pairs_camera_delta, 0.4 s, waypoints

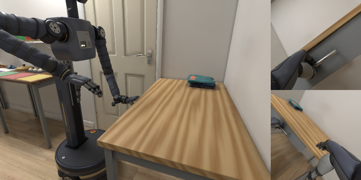R -228 33 747, 28 91 30, 96 -25 -12, 96, tips 15 -12 123, 21 106 124, 4 106 125, -13 107 122, -28 104 102. L 47 131 1084, 73 66 -19, -49 69 54, 0, tips 13 -47 121, 17 -53 125, 4 -49 123, -12 -45 119, -27 -52 108. Base. Camera 1172, -2 -95 -32

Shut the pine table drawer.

R: position x=+2 y=+1 z=+0 rotation rx=+0.1 ry=+0.0 rz=+0.1 thumb thumb_x=+0 thumb_y=+0 thumb_z=+0 index index_x=+0 index_y=+0 index_z=+0 little little_x=+0 little_y=+1 little_z=+0 | L: position x=+18 y=+0 z=-6 rotation rx=+0.1 ry=-0.3 rz=+0.6 thumb thumb_x=+6 thumb_y=-24 thumb_z=-12 index index_x=+2 index_y=+16 index_z=-7 middle middle_x=+0 middle_y=+3 middle_z=-2 ring ring_x=+0 ring_y=+0 ring_z=+0 little little_x=+0 little_y=+0 little_z=+0 | base forward=+0 left=+0 turn_left=+0.0
